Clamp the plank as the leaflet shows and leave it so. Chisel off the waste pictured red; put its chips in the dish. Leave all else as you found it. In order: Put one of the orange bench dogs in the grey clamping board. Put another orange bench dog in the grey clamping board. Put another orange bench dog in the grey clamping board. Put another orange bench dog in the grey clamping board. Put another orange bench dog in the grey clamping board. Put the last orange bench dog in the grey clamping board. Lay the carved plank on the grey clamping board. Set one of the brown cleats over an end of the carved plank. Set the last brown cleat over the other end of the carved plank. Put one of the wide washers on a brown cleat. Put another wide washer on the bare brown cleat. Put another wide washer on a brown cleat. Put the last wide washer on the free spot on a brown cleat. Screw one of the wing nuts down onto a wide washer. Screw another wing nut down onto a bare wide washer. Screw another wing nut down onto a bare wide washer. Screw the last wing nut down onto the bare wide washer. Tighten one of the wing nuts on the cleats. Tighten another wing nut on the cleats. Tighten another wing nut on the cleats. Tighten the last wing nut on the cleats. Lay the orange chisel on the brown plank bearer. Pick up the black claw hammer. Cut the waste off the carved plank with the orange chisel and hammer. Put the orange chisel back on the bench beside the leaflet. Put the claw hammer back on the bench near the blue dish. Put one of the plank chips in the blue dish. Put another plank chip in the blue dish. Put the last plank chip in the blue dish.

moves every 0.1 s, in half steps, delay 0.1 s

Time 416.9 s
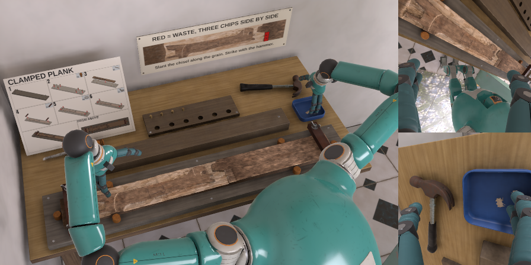C550 R605838580489593535528537412126t500425645i512577646m488574647e663763508 L438779445533590528563457565126t500575645i512426647m488425647e436765366

Ri500499500
R503502502497500501500
R504504508492500502500i500498501
R507506514488500504500
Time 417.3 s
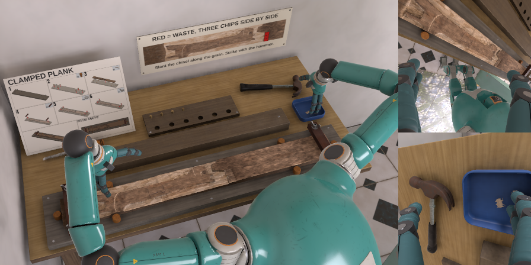C550 R606839581488594533528535411126t500425645i512576646m488574647e662764509 L438779445533590528563457565126t500575645i512426647m488425647e436765366

R508508520484500506500i500498501
R508508517484498506500
R507508514486498503500i500498500
R505506511492500502500
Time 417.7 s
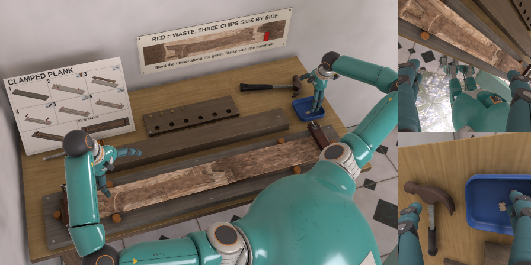C550 R607840584485596522528525407126t500425645i512574647m488574647e660766513 L438779445533590528563457565126t500575645i512426647m488425647e436765366

hold
hold
hold
hold
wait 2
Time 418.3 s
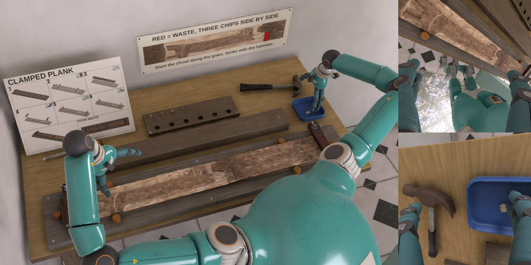C550 R607841585484597521527524407126t500425645i512573647m488574647e659767514 L438779445533590528563457565126t500575645i512426647m488425647e436765366

R500502500i500501500
R500504500
R500506500
R500506500
R500506500
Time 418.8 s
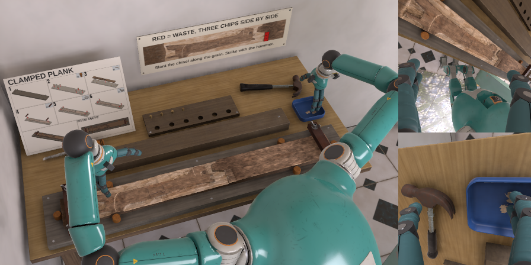C550 R607842585484597521527524407126t500425645i512574646m488574647e659767514 L438779445533590528563457565126t500575645i512426647m488425647e436765366

R500504500
R500504500
R500504500
R500506500
